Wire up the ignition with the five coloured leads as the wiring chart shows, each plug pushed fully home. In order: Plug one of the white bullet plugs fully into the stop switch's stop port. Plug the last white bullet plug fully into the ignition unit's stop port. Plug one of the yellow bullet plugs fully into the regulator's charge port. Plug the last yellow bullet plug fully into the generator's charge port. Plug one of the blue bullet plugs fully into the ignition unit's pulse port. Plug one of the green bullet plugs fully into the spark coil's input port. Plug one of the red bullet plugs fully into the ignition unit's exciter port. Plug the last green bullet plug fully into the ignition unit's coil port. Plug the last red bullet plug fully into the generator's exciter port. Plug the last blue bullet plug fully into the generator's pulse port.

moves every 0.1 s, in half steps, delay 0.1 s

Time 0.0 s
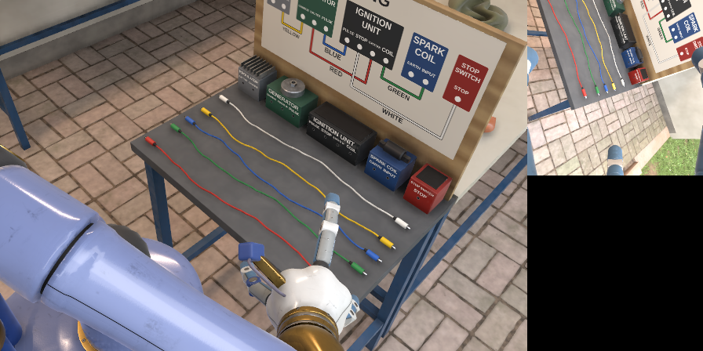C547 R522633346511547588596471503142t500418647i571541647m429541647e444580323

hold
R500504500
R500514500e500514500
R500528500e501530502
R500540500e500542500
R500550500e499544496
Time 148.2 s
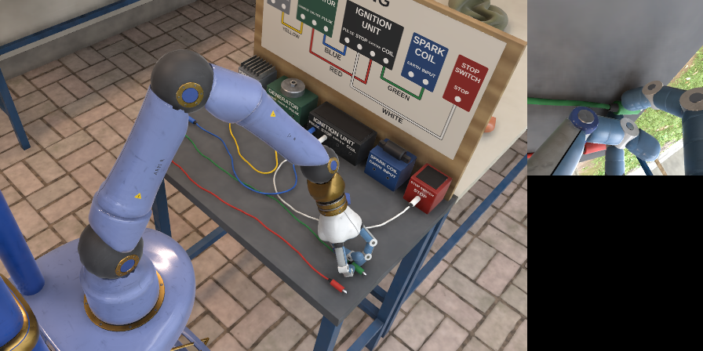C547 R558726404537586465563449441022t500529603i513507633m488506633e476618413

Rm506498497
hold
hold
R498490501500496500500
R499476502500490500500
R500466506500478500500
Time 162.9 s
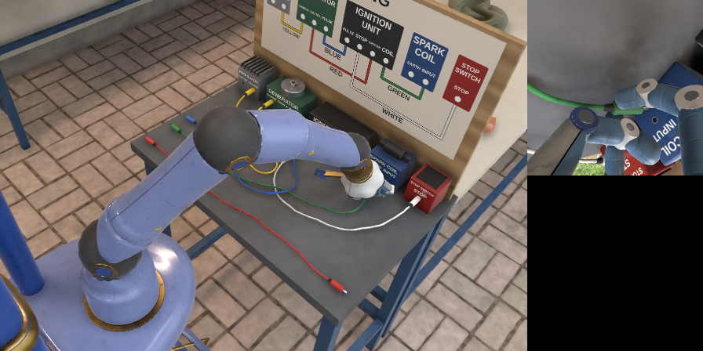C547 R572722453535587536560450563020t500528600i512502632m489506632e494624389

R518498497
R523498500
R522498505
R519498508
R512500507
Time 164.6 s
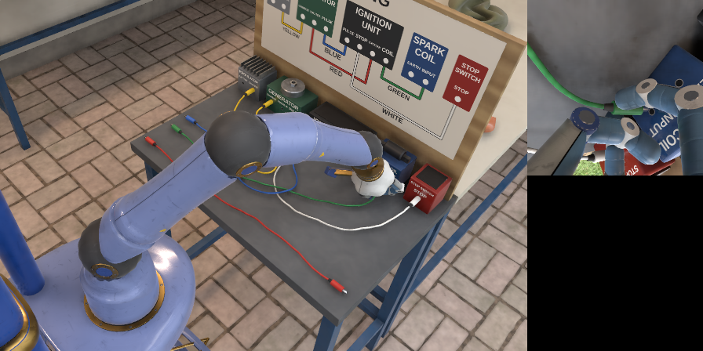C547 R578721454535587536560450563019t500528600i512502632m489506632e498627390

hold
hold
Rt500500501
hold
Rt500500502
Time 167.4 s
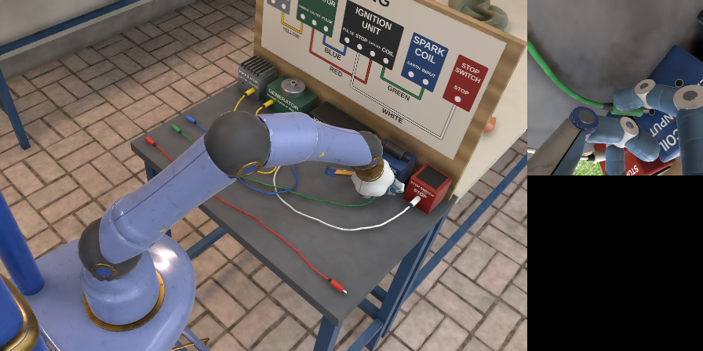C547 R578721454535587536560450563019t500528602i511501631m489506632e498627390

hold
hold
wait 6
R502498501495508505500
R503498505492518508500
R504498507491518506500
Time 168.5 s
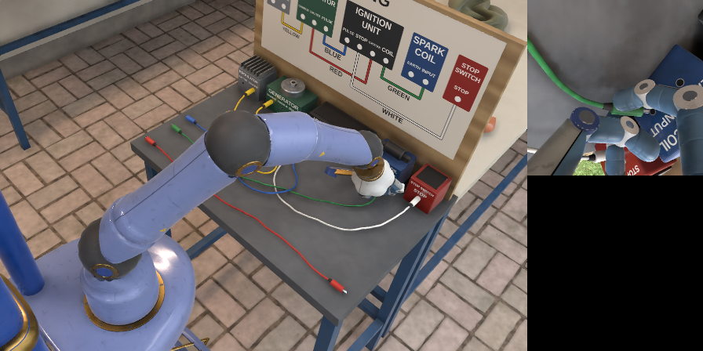C547 R578721454534588534562452562019t500528602i511501631m489507633e497627391

R503498505493514506500
R503498503495510503500
R503498503
R503498503498502501500
R503500505
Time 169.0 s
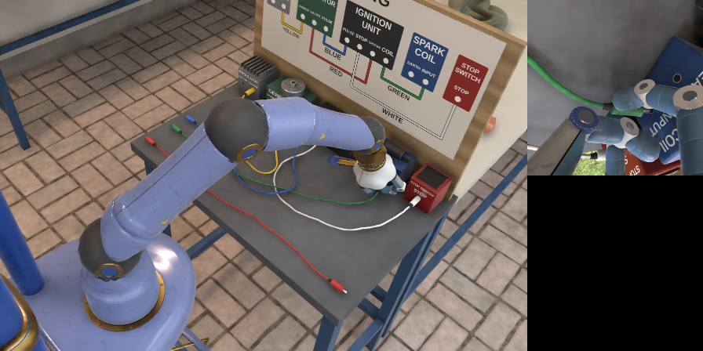C547 R579721455534591525570458557019t500528602i511501631m489507633e497628398

R506500507
R505498505
R501496502506500492500
R497494503513500486500
R497492505515500486500
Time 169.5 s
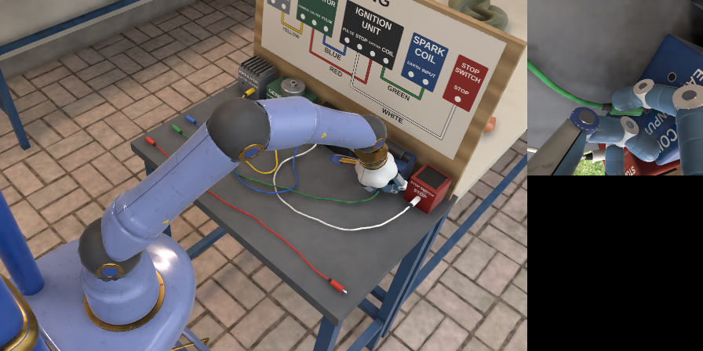C547 R580721456535590526570456556019t500528602i511500631m489506633e497628398

R500494506512500489500
R501496504506500492500
hold
hold
R501498504
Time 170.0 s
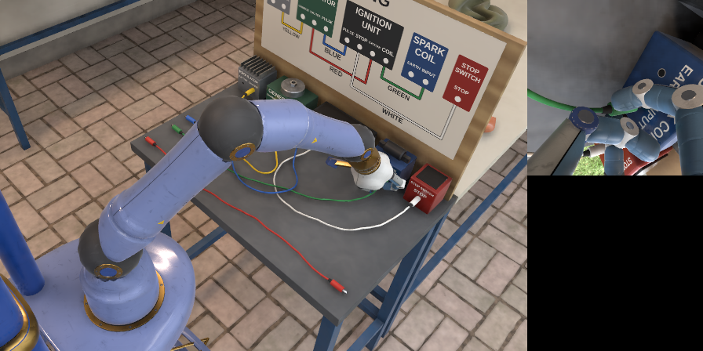C547 R580719457543584534566446552019t500528602i511500630m488506633e495626396

R502498508
R504500509
R506500509
hold
R501500504
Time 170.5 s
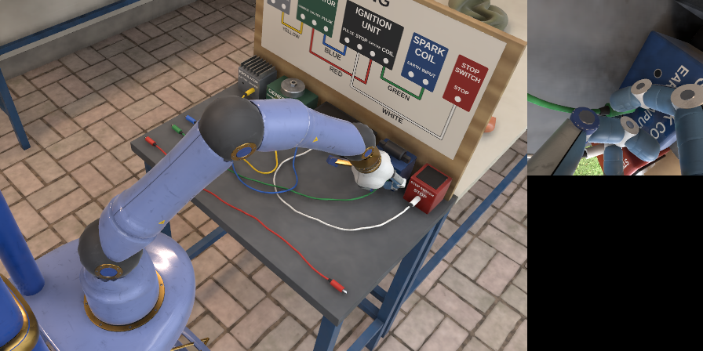C547 R580719458543584534566446552019t500528602i510498629m487505633e495626397

R498500501
R498500499
R498500499
hold
hold
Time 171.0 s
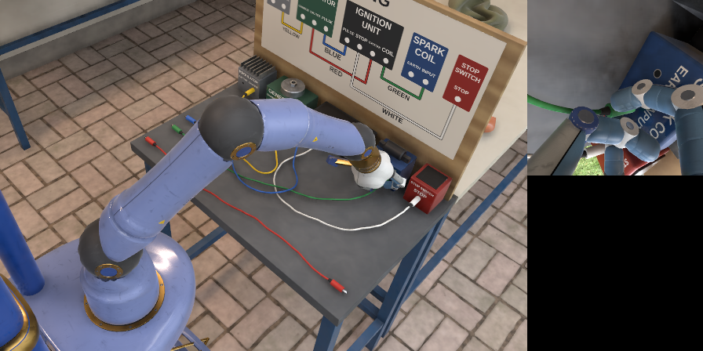C547 R580719458543584534566446552019t500528602i510499630m487506633e495626396

Ri507504505m492504499
Ri512509508m489507504
Ri511513508m488508507
Rt500500498i502506505m503500503
Rt500499497i494500502m507496502
Ri492497502m507496502
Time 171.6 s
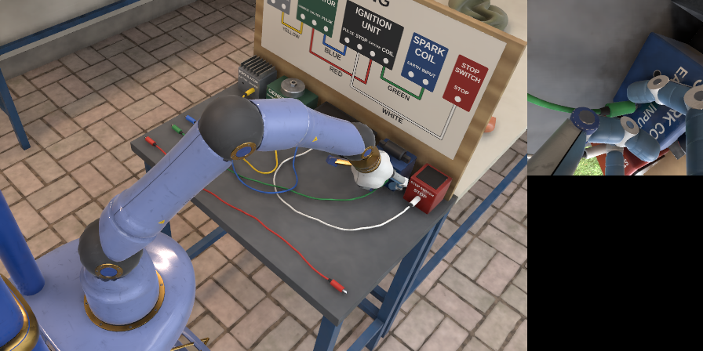C547 R580719458543584534566446552033t500528601i519510639m480512638e495626396

Ri493496502m507496502
Ri497498502m505498502
Rt500501501i501501503m502499502
Rt500501502i501502504m502499503
Rt500501502m503499502
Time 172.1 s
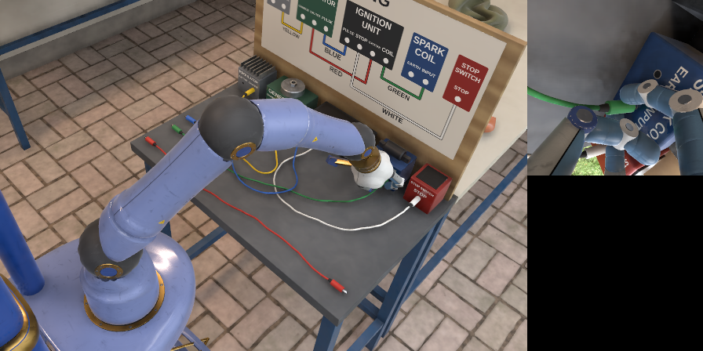C547 R580719458543584534566446552023t500528600i514507643m486508642e495626396

Rt500500502i503502504m504498502
Rt500500501i503501502m501500503
Rt500500498m497502504
Rm492506504
R494498491500494500500m495503501
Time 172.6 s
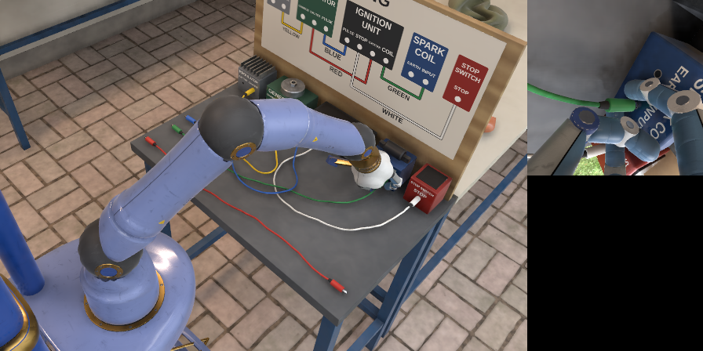C547 R580719458543584534566446552027t500528601i517509647m486508647e495626396

R485498481500486500500m498501499
R482496478500482500500
R482494480500482500500t500500501i499500500m501499499
R488494485500486500500t500500502
Rt500500502
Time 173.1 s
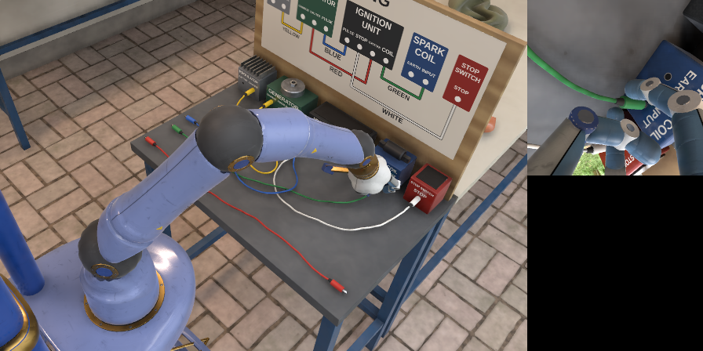C547 R576718454539584538559445559029t500528600i517509647m483510647e494625389

hold
hold
Ri497498500m503498500
Ri490494498m509495499
Ri490494498m509495498
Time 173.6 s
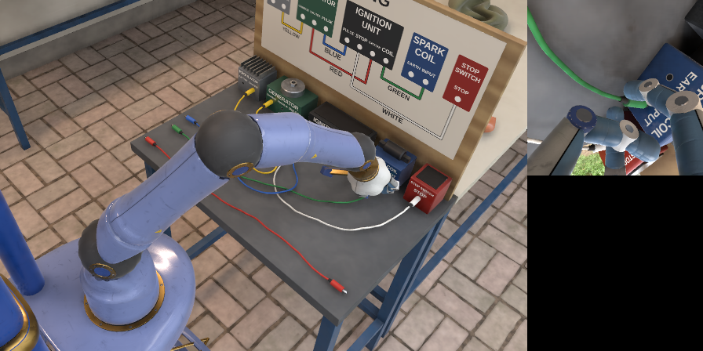C547 R576718453538584539558446561026t500528602i515508647m485509647e494625387

Ri491495497m510494497
Ri489494496m508495497
Ri488494495m511494496
Ri487495494m512494495
Ri484494491m514495493
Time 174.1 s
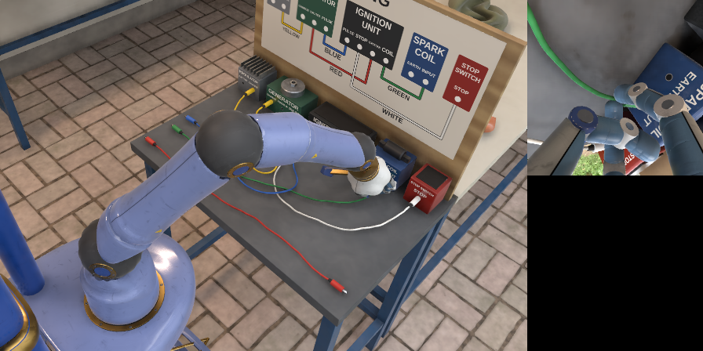C547 R576718453538584539558445561015t500528602i508503647m491503647e495625387

Rt500500498i483495490m517495490
Ri482497490m518496490
Ri481498490m518497490
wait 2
R502496499
R507492502
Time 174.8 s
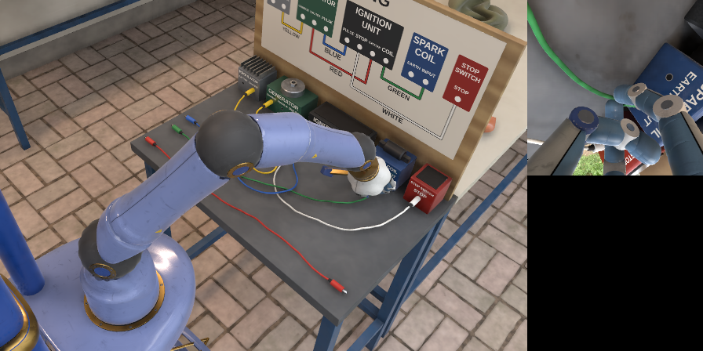C547 R576718453538584539558446561014t500528600i507503647m492504647e495625387

R510492508
R514496515
R517496516
R515496517i496505498m507504497
R515496517t500499499i494510498m511509497
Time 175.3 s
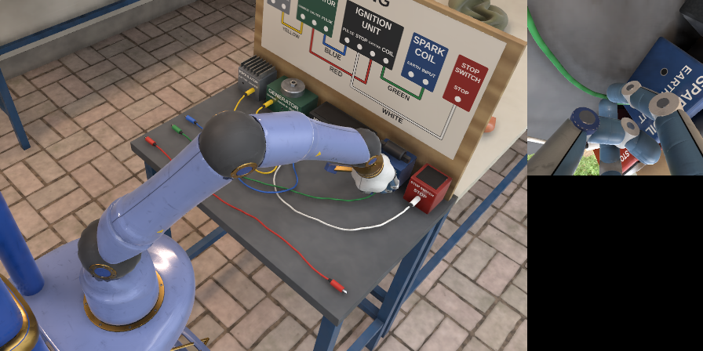C547 R578717454537584539558446561015t500528600i507495644m491496645e496626388

R514498515m512508497
R512498513m512508497
R509498512t500500501m513508498
hold
hold
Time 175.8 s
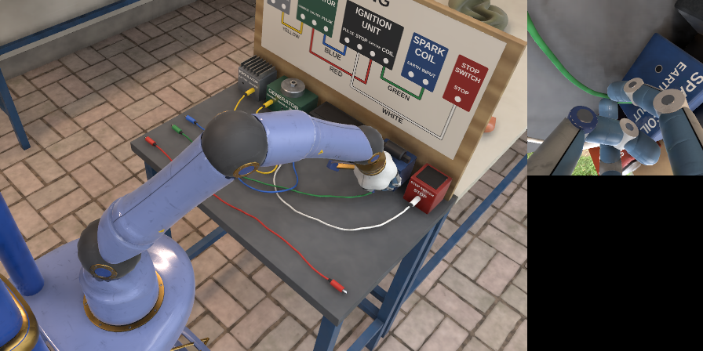C547 R579716456537584539558446561015t500527600i510496643m493496644e497627389

hold
R506502509
R503502505
R499502504502500499500
R499502502
R499502502
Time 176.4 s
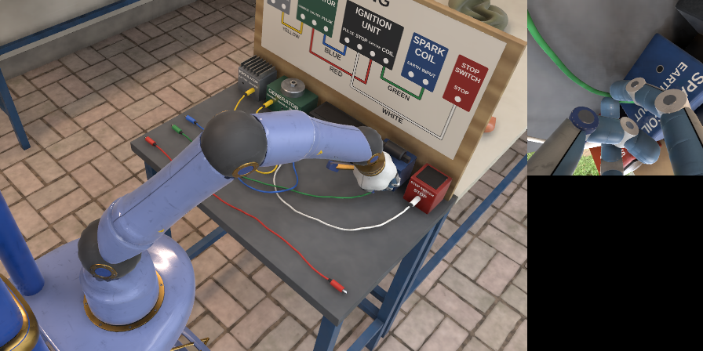C547 R578717455537584539558446561014t500528600i511499644m494499645e496626388

hold
hold
Ri491506497m504502497
Rt500501501i507504500m494506500
Rt500501502m494506500
Ri508504499m494507500
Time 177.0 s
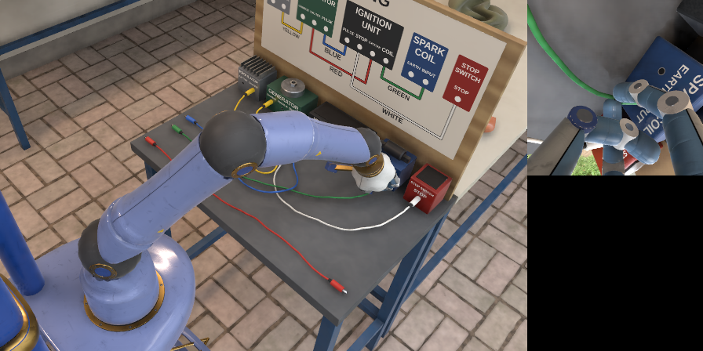C547 R578717455537584539558446561017t500528601i512502644m491502644e496626388

Ri508504499m493507500
Rt500499498i504502500m490506502
Ri500502502m495502502
Ri497502502m499500501
Ri497502502
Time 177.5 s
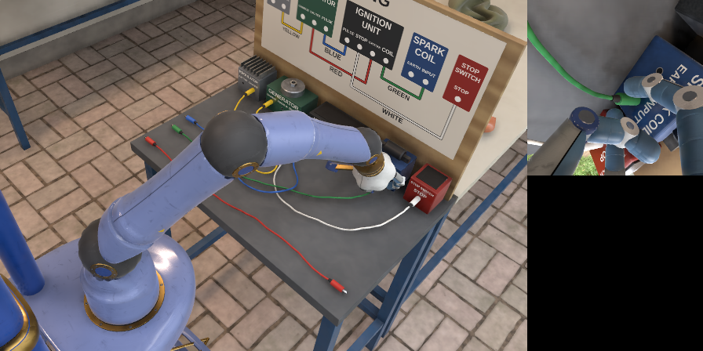C547 R578717455537584540558446561031t500528601i520507644m481510646e496626388

Ri498502501m502499500
hold
Rt500501501
Rt500501502
hold
R500496500t500490513i495498491m505498491
R495478495t500463528i500500487m500501487
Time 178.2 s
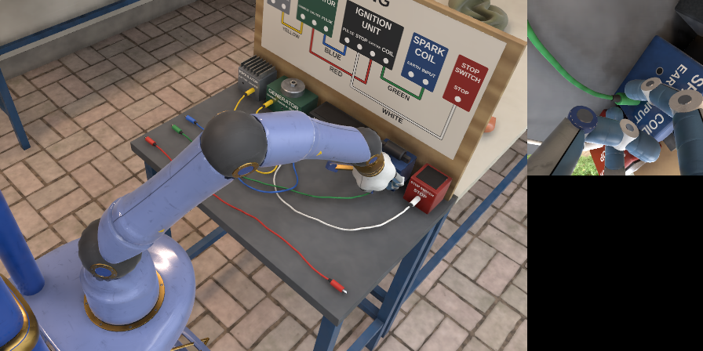C547 R578717455537584540558446561028t500528603i517509646m483509646e496626388

R489460488500502500500t500457526i504502489m495504491
R484456477500514500500t500467515m494504494
R480464470500526500500t500480506
R475478461500534500500t500491503
R471492452499538502500
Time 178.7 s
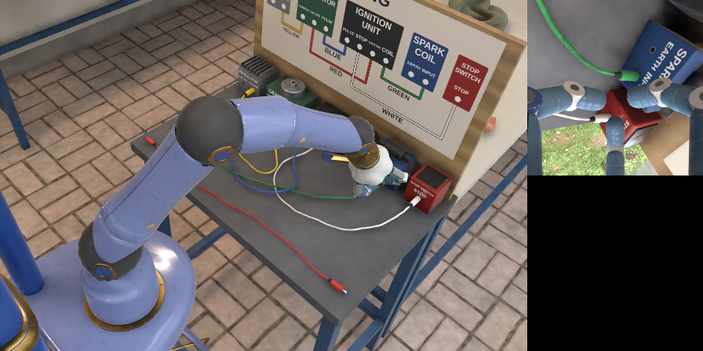C547 R575708450543584534565445552026t500480633i519510633m481511633e488620389

R469500446499538502500t500499499
R469502446499538502500t500500499
R471502444499538502500
R471502445499538502500
R471502445498540501500
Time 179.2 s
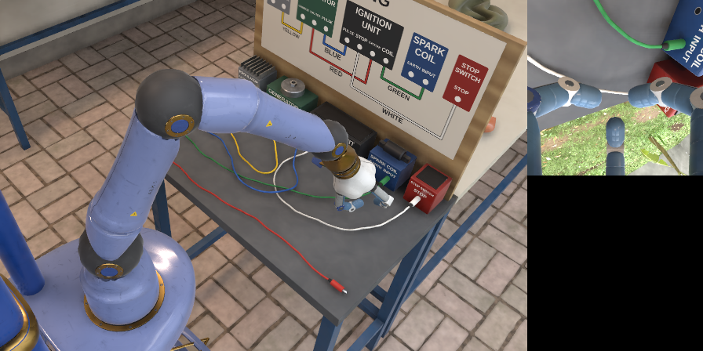C547 R567708433551585516581447524028t500478633i519511633m481511632e472612394

R469504446498540501500
R469504446499538502500
R471502445499538502500
R471502445499540502500
R471502445501540502500
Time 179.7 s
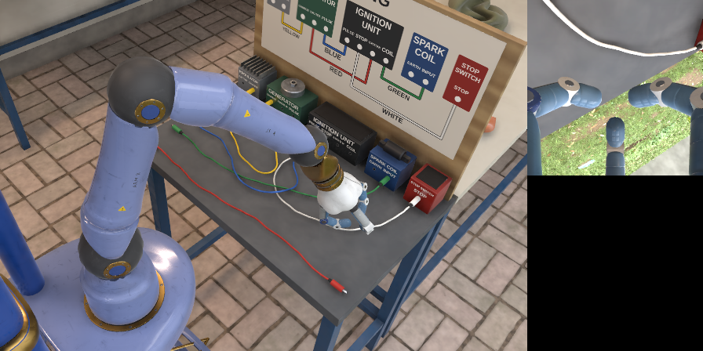C547 R560709419552585498585448496028t500478633i519511633m481511632e464610396

R471504445501538502500
R471504445499538502500
R471504445499540502500
R474504447501540502500
R473508445501540502500
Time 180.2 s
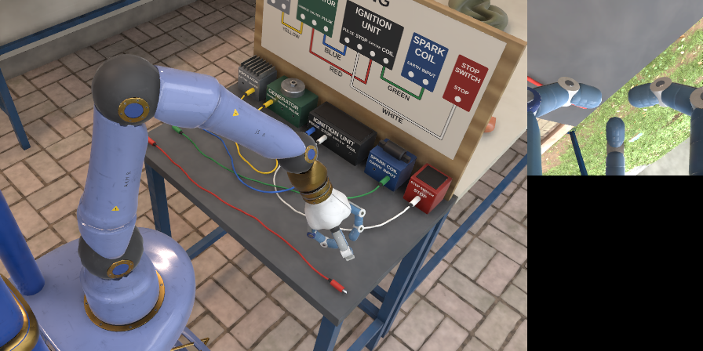C547 R551710402546586479578449463028t500478633i519511633m481511632e459609394

R474514449499538502500
R480524462499534502500
R488532476501528502500
R495522489500516500500
hold
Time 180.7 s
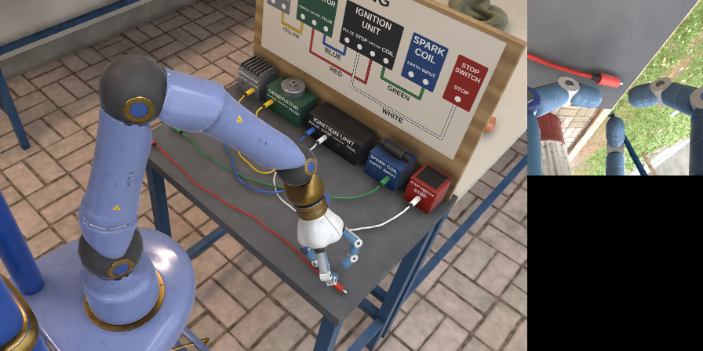C547 R547716393538587468565450443028t500478633i519511633m481511632e462610396

hold
hold
Rt500507502
Rt500509506
Rt500515498
Rt500520489
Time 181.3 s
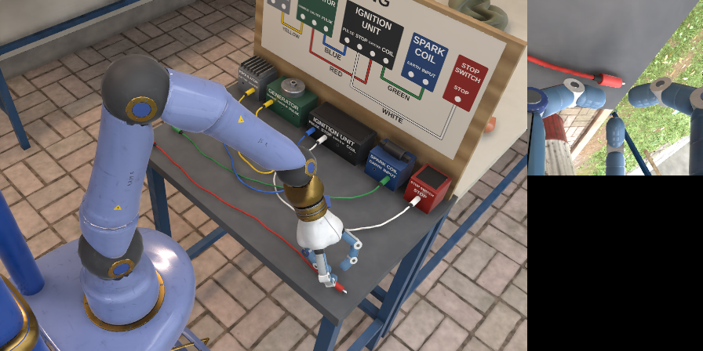C547 R547716393538586467565450443023t500485637i519511633m481511632e462610396

Rt500520488
Rt500518486
Rt500517484
Rt500515483
Rt500513484
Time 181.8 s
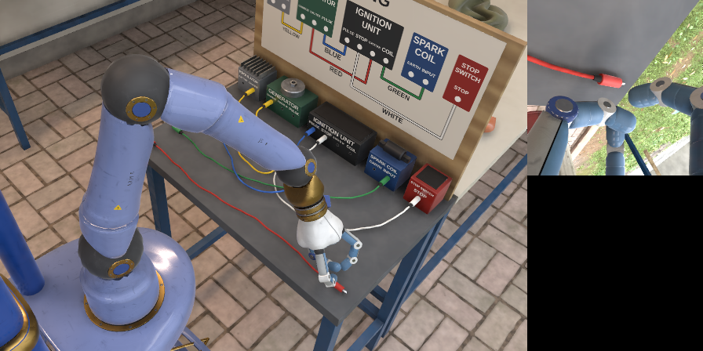C547 R547716393538586467565450443022t500513617i519511633m481511632e462610396

Rt500509489
hold
hold
R498516501500502500500
R498532501500504500500t500501500
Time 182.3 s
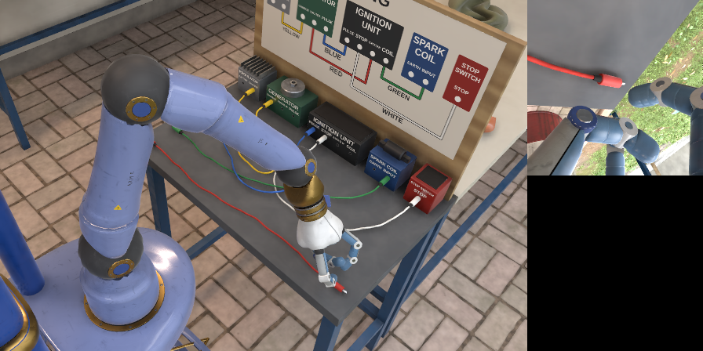C547 R547716393538586467565450443032t500527601i519511633m481511632e462610396

R499540502t500501501
R498538501501502502500t500501502
R500532500e525510508
R500522500500502500500e517506504
R500510500
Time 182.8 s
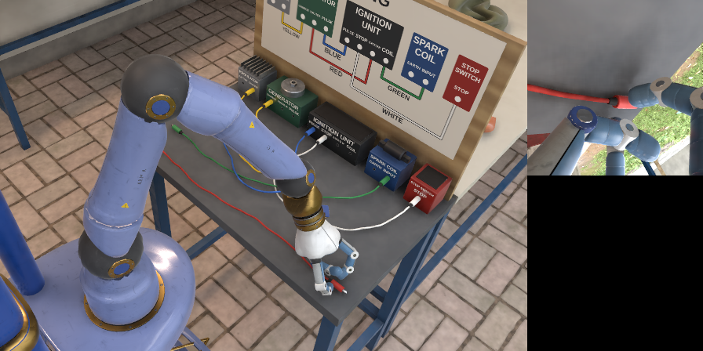C547 R547726393536587466564450442033t500529603i519511633m481511632e469612400

hold
R500500500
hold
Ri493496502m507496502
hold
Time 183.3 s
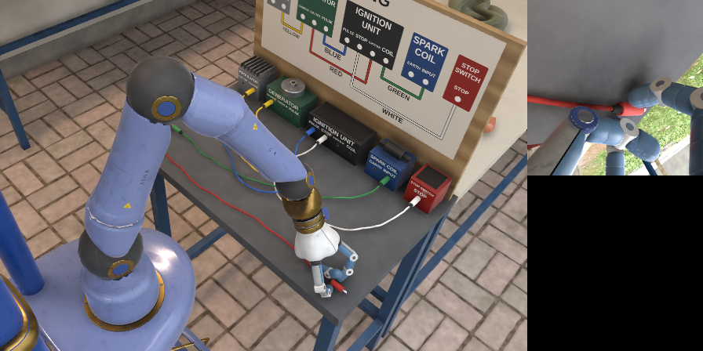C547 R546726393537587466564450441033t500529603i519511633m481511632e470612400

Ri493496502m509494498
Ri491495498m511493493
Ri487493491m509494493
hold
Rt500499498i489493492m506499497
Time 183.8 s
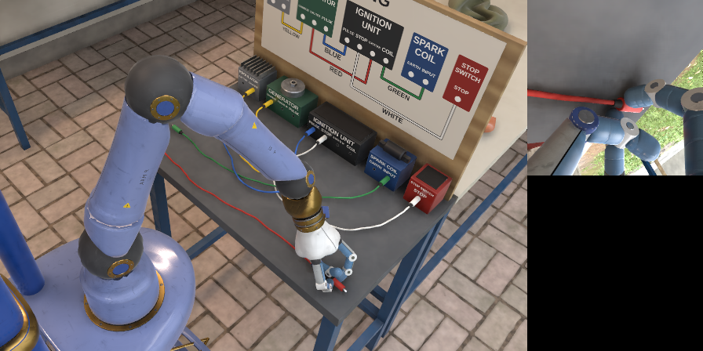C547 R547726393537587466564450441021t500529603i515509635m491503631e469612400

Ri491494494m506502498
hold
Rt500500499
Ri492494494m506503498
Rt500500501i492493494
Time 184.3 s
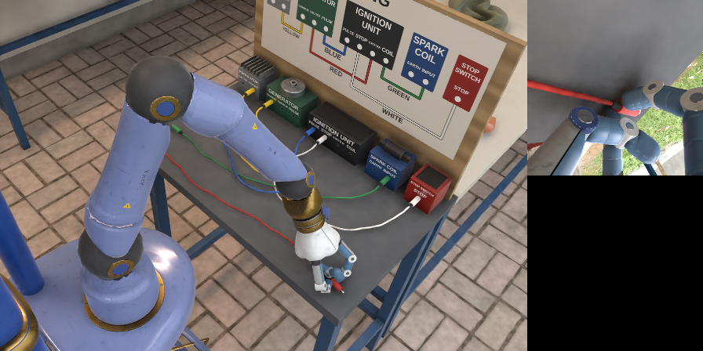C547 R547726393537587466564450441020t500528600i513508633m490502630e469612400

hold
R499500498
R499488498500496500500
R498470501501490502500
R497448505501480502500
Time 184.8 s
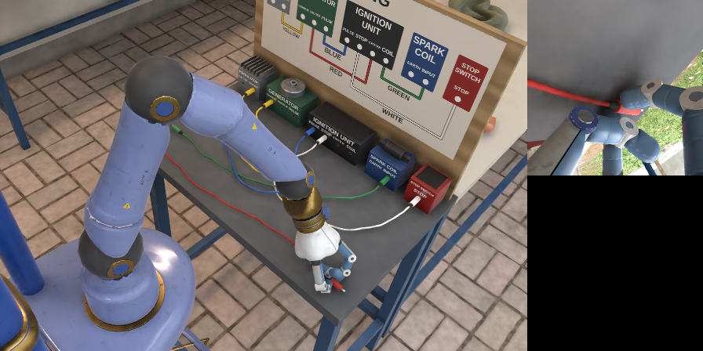C547 R546724393537587467565450443019t500528602i514504633m490502631e467611398

R499434513503470503500
R494444534505464503500
R493464560505462505500
R492480574505462505500t500500499
R492484574505464503500
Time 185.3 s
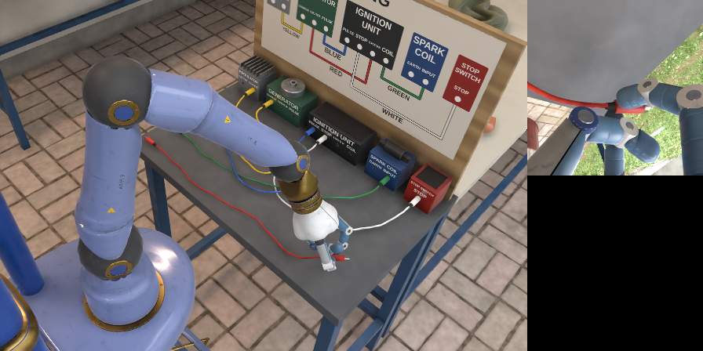C547 R545712401542589480579454460019t500528601i514502632m490505631e457608392

R491484575507464502500t500500501
R491486577507462502500
R493490576507462502500i491498495m506499497
R493494576509462502500i491498494
R491498577509462502500
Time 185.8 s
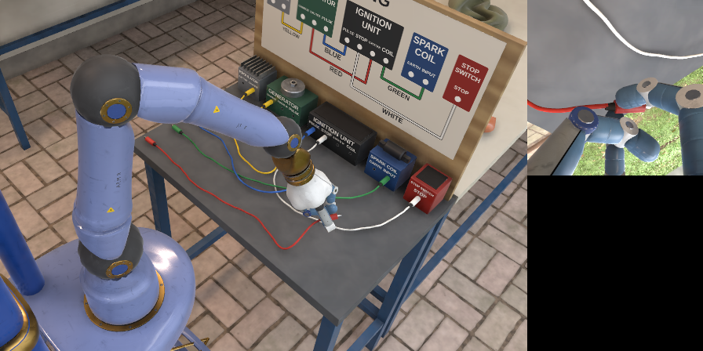C547 R543708422543590499589457488019t500528602i513502632m490505631e454607392

R491502577509464502500
R492506579509464502500
R491508577509462502500
R493514576510462499500
R494518574510464499500
